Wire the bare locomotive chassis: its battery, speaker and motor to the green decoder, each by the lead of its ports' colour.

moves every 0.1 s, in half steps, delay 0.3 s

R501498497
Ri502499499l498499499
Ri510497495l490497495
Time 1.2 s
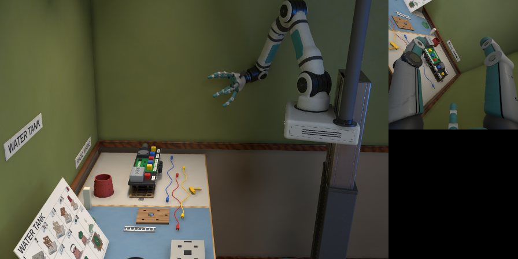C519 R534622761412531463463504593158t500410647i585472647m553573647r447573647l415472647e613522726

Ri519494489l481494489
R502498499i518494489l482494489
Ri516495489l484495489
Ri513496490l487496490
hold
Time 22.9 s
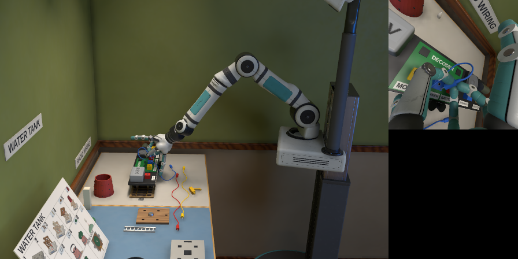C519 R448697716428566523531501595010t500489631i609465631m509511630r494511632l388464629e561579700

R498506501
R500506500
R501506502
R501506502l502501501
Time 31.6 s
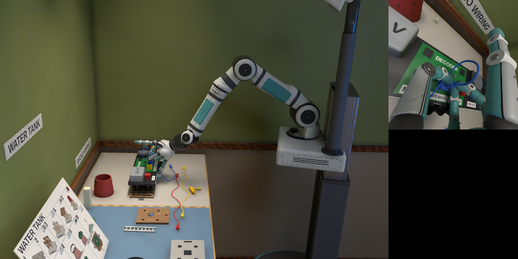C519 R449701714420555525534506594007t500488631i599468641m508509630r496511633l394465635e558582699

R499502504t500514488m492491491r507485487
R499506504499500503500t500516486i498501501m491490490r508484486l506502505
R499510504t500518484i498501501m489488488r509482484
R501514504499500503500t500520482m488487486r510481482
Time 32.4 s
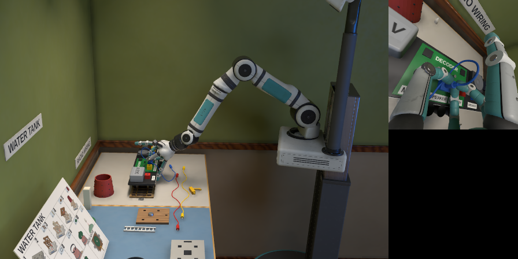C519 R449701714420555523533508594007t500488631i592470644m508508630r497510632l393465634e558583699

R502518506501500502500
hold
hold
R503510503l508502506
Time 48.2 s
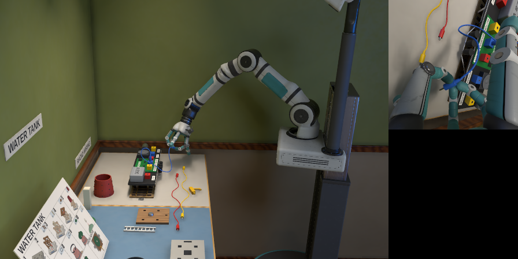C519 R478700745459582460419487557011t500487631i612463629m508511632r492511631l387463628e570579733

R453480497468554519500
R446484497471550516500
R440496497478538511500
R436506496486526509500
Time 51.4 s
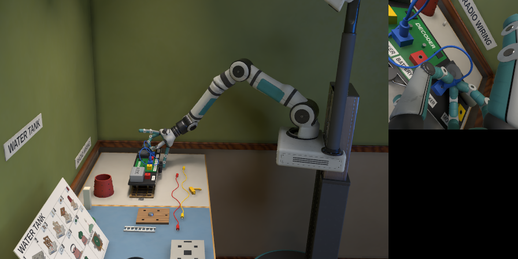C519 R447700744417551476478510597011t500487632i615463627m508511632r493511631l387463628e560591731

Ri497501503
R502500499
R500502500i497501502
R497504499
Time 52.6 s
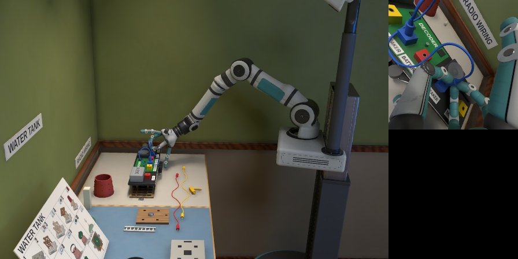C519 R449700744418551476478511597011t500487631i611464629m508511632r494512631l387463628e561590731

R504508501i494502505m488485484l507502506
R503506501i494502505m488486485r508482484l505502504
R503506501i494502505r506482485
Ri494502504l503501502
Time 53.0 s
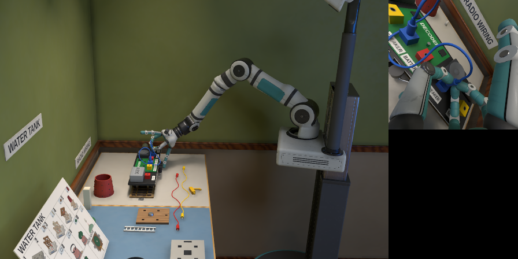C519 R449701743418551475478511597009t500487631i609465632m508509631r496512631l395466636e561590731

Ri494502504m488486486
Ri494502504
Ri493502504l502501501
Ri493502504l503501502
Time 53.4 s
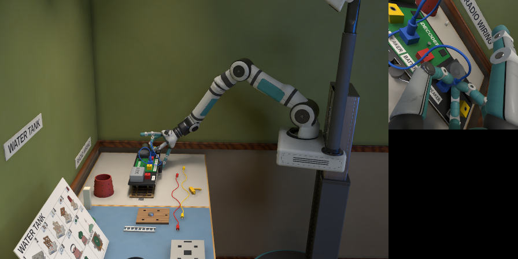C519 R449701743418551475478511597009t500487631i602467638m508509631r497512631l400468640e560590732

Ri493502504r505481484l503501502
Ri494502503m488487486l503501502
R503508503
R503510503498500501500
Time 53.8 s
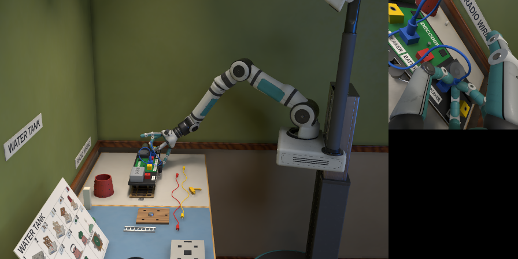C519 R449701743418551475478511597009t500487631i594469642m508509631r497512631l402468641e560591732

R505514503
R505518503497500499500
R503518503
R503514503497500499500
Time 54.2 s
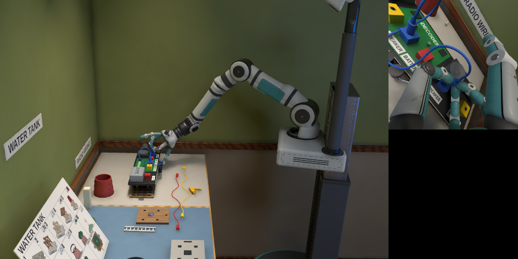C519 R449701743417550475478512597009t500487631i590471645m508509631r497512631l404469643e560591732

hold
Rt500520481r504480484
R503514501
hold
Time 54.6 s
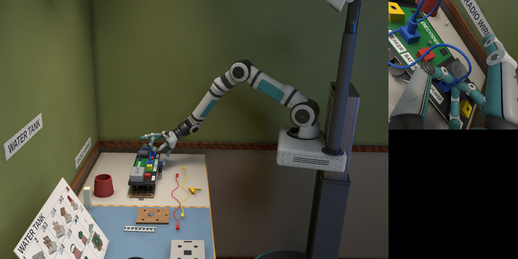C519 R449702743418550474478514597009t500487631i590471645m508508631r497512631l404469643e560592732

hold
R503508501
R503502501m488488487r503480484
R503498501
R503496501
hold
Rt501520480r502479483
hold
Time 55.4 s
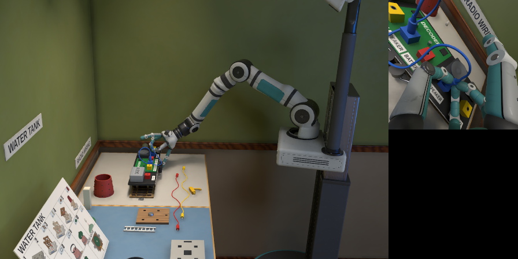C519 R449702743418551474478514597009t500487631i590471645m508508631r497512631l404469643e560592732

hold
Rt500511491m494494494r503489492
Rt500501500m500499500r501500500
Rt500499500m501500500r500501500
Rt500499500
R500498500t500499499m500500499r500501499
Rt500499499m500501499r499501499
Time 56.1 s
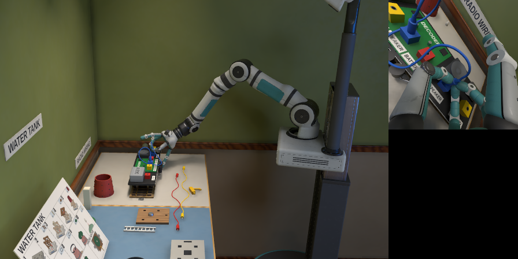C519 R450702743418551474478514597009t500487632i590471645m508509631r496512631l404469643e560591732

Rt500496499i502500499m503504499r497504499l499500499
Rt500495500i511496494m503506500r495503501l491497494
Rt500495501i516495491m502505501r495502501l487496490
Rt500498501r496501502l487495490
Rt500500501i512496491r497500501l492497493
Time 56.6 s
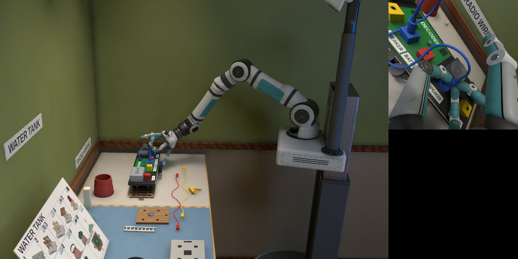C519 R449702743418551474478514597016t500483631i590471644m510511631r494515631l404469642e560591732

Ri509497493m500501501l493497493
Ri507498494l493498494
R504496501l496499496
R509490501i502499498r498500501l496499496
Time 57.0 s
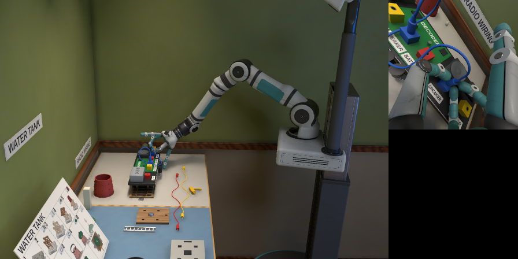C519 R449702743418551474478514597023t500479632i605466636m511515632r490516632l393465635e560591732

R514486504l496499496
R523476507l498499498
R537464511
R547454514r501500500l497499498
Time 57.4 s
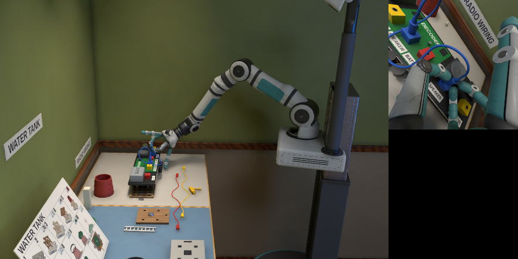C519 R450701744418551474478514597023t500480633i612464630m511516632r488516632l391465633e561591732

R552454517l496499496
R545462515
R530474509
R516486505l499500499
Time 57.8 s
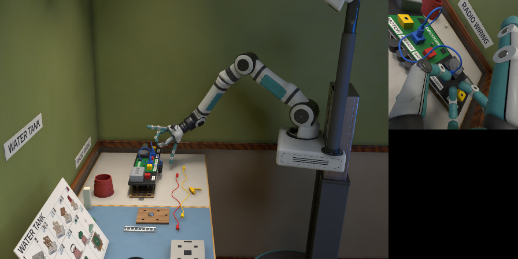C519 R458693746418551474478514597024t500480633i612463629m511516632r488516633l390464632e566583733

R509494501
hold
hold
hold
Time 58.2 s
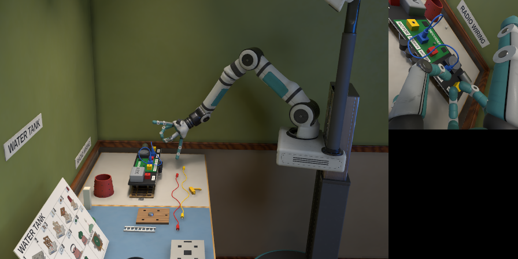C519 R464689748418551474478514597023t500480633i612463629m511516632r489516633l387463629e571577733

R509492503499500498500
R520484502499498496500
R534476487500490494500
R543478465500482487500
R537488433501472483500
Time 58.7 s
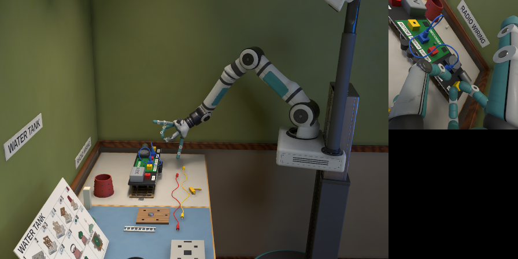C519 R465688748418552474478514596023t500480633i612463629m511516632r489516633l387464629e571577733

R529504402500466481500
R523512385503460478500
R522512381505458477500
R523510383508458479500
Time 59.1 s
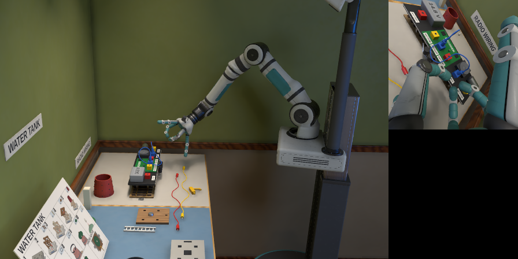C519 R473685738429559462465517592023t500480633i612463629m511516632r489516633l387464629e576571730

R525512382512458479500
R525512382516458478500
R522510381518456479500
R522510381522456482500
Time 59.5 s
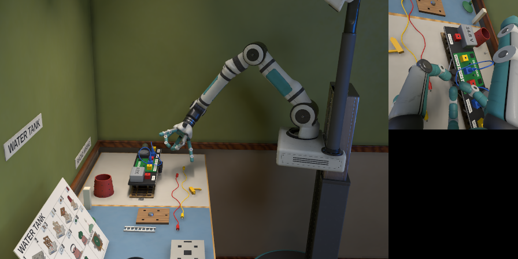C519 R478689712453571448442520579023t500480633i612463629m511516632r489516633l387464629e573570722

R524512381523456486500
R526512380525456487500
R525512382530456488500
R525512382532456494500
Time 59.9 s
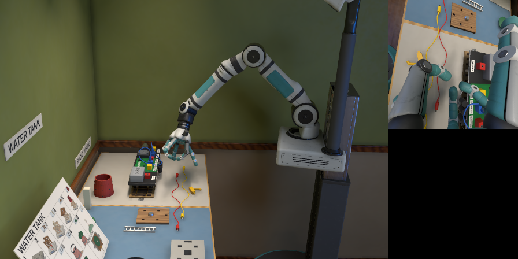C519 R483692686481584449423519560023t500480633i612463629m511516632r489516633l387464629e570570710

R526510380533456498500
R528510379534458501500
R528514379535460503500
R525522384534462508500
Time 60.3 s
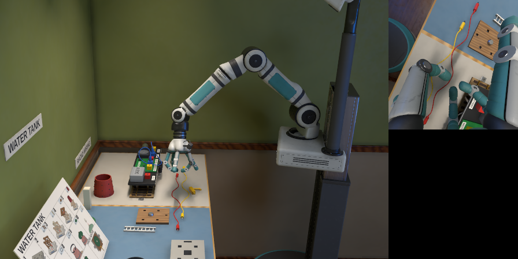C519 R489695661501594466408514536023t500480633i612463629m511516632r489516633l387464629e567571694

R524532393531464511500
R519546424520474510500
R512558458511486507500
R506550485
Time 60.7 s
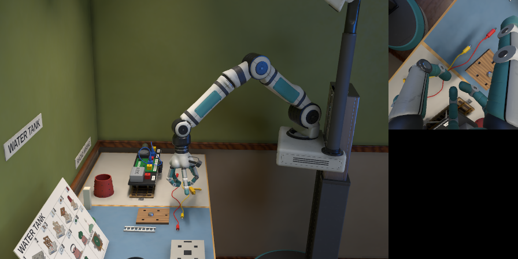C519 R494700636503600492401504510023t500480633i612463629m511516632r489516633l387464629e568576675

R503532497
R503512503
R503502503500500500500
hold
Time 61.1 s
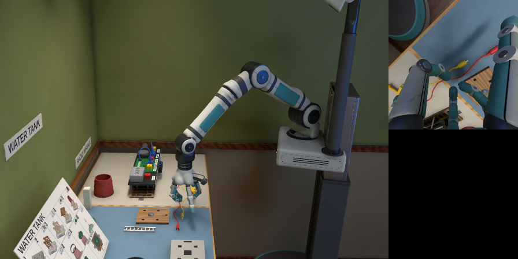C519 R496711628500600500400500501023t500480633i612463629m511516632r489516633l387464629e566583665

hold
R499506496
R496518489
R493534477
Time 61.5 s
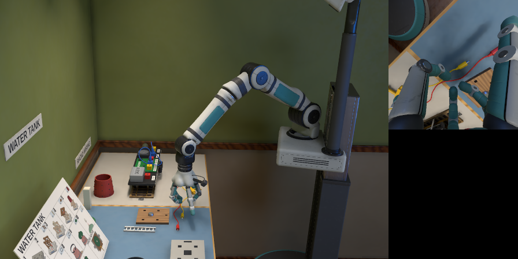C519 R496712628500600500400500501023t500480633i612463629m511516632r489516633l387464629e566584665

R489544472498502501500
R493546477
R496540489
R499532498
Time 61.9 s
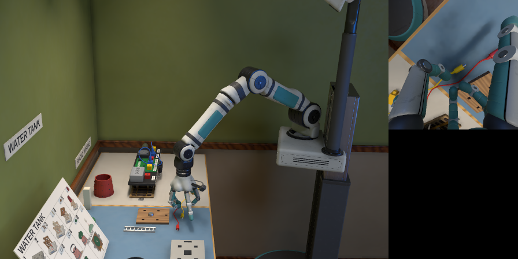C519 R494717624500600500400500501023t500480633i612463629m511516632r489516633l387464629e564588663

R501522502
R503512501
R503502501
Rr500501500
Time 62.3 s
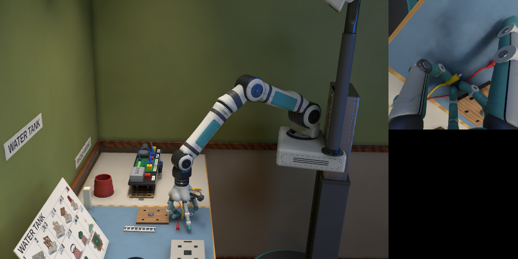C519 R493726622500600500400500502023t500480633i612463629m511516632r489516633l387464629e561595660

Rm501501501
Rt500501500m500499501r501499500
R503502501t500505500m498496500r503496500
hold
Rm497496500
R505504503t500504501m497496501r503496501
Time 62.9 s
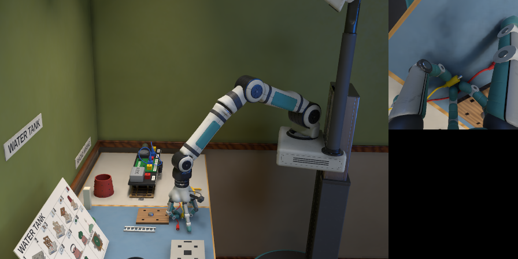C519 R493727622500600499400500502022t500481632i612463629m511516632r489515632l387464629e560596660

Rt500500501
Rt500501499m499499499r501499499
Rt500506496i496501503m497496496r503496496l504501503
R506502504t500509494i494502505m495493494r505494494l506502505
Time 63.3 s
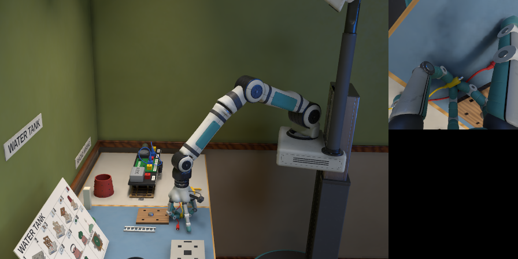C519 R493727622499600499400499502013t500486633i612463629m509512633r492511633l387464629e560597660

R506490504t500510494i494502505r505493495l506502505
R503476503i494502505l506502505
R503454501i494502505l506502505
R503442501i494502505l506502505
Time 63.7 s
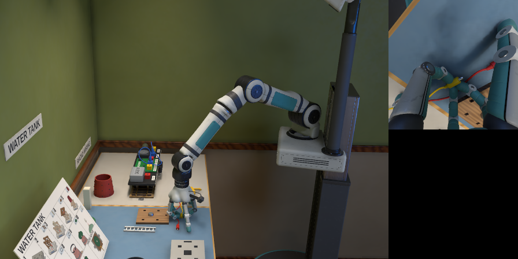C519 R493727622500600499400500502010t500487632i608464633m508511631r493511631l391465632e560597660

R503448501i494502504l506502504
R503464503i494502504l506502504
R503482501i494502504l507502504
R503492501i494502504l507502504
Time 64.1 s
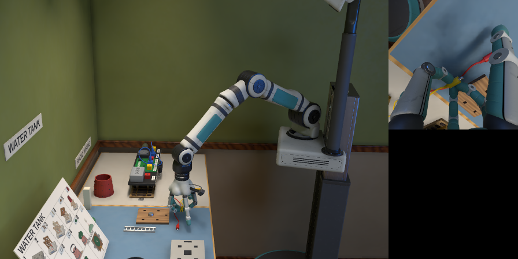C519 R493718622500600499400500502010t500487632i602466638m508511632r493511632l397467637e562591661

Ri495502503l507502504
Ri497501501l506502503
Ri503499498l495498497
Rl493498496
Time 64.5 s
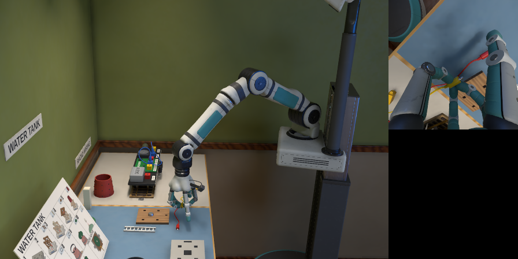C519 R493714622500600499400500502010t500487632i595469643m508511632r493511632l405469642e564589662

Ri506498496l492497495
Rl493498496
Ri504499497l494498496
Ri505499496l495498496
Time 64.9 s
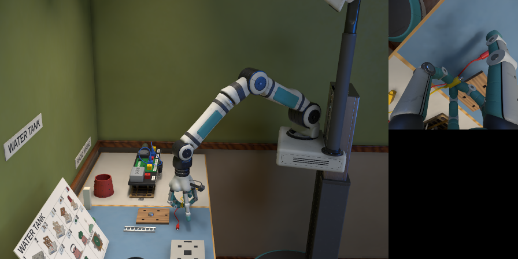C519 R493714622500600499400500502010t500487632i596468642m508511632r493511632l403468641e564589662

Ri505498496l497499497
Ri505498496l497499497
hold
hold
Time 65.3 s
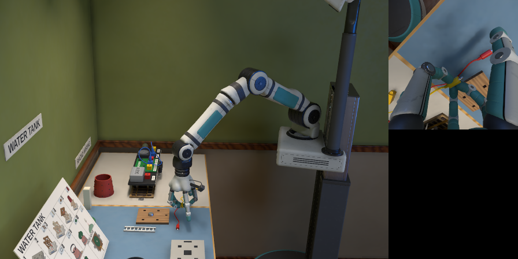C519 R493714622500600499400500502010t500487632i601467638m508511632r493511632l396466636e564589662

R503490501503496503500i507498494l494498495
R503480501508490506500
R503462501514482512500
R502450506521474518500
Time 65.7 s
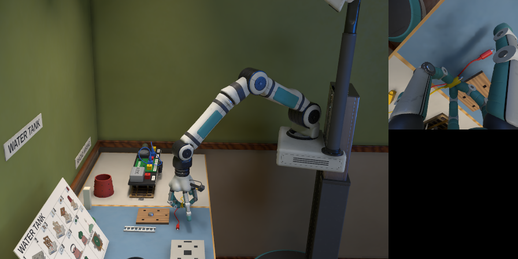C519 R493714622500600500400500501010t500487632i605466635m508511632r493511632l394465634e564589662

R499438517528466522500
R497436535534462527500
R490442560540458527500
R486452580545458527500
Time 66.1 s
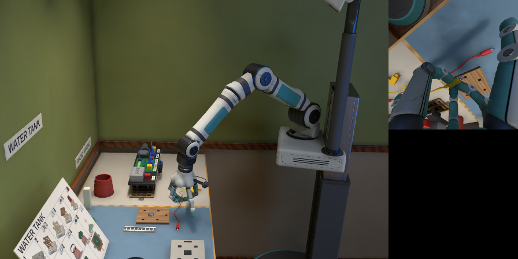C519 R493706623489599511402490485010t500487632i611464630m508511632r493511632l389464630e568584660

R481460597546460525500
R478464606545460523500
R473470610544460519500
R470476609542462518500
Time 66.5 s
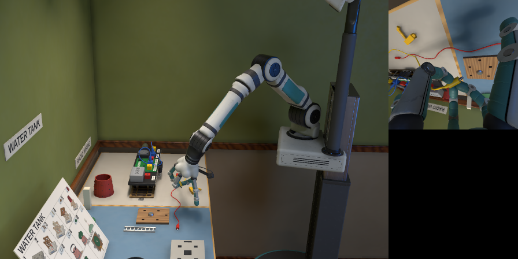C519 R489695637464588532414482452010t500487632i611464630m508511632r493511632l389464630e576575661

R465482606539464517500
R458488604536464513500
R450496603533464512500
R442504599530468509500
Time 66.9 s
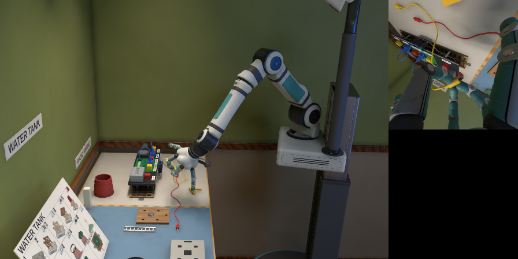C519 R482689660442570542434491425010t500487632i611464630m508511632r493511632l389464630e578569667

R435514584523474507500
R428518568516480505500
R423524546509488503500
R421526530
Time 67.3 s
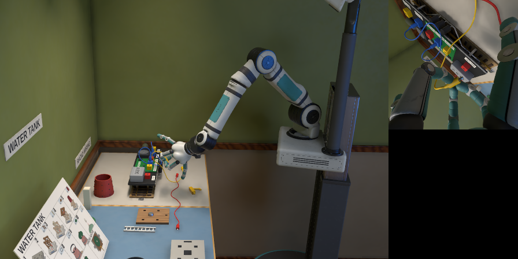C519 R470688680427555540455506411010t500487632i611464630m508511632r493511632l389464630e573570676

R436524529501502502500
R454518540501506502500
R474512550501508502500
R490504552499510503500
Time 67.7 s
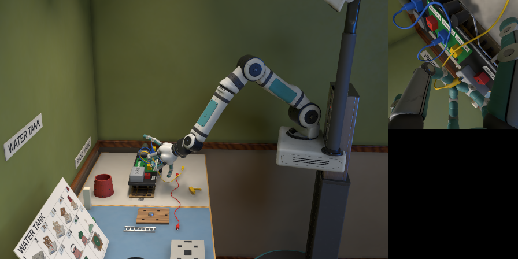C519 R453693689423552538462510408010t500487632i611464630m508511632r493511632l389464630e563579681

R497502543498510501500
R500500532500506500500
hold
R504498505
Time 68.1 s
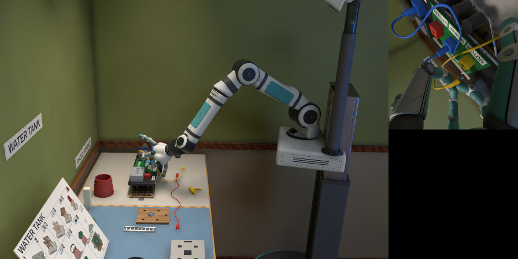C519 R448696699425551542456510411010t500487632i611464630m508511632r493511632l389464630e558584684

hold
hold
R501502504
R499508504
R499512504498502501500
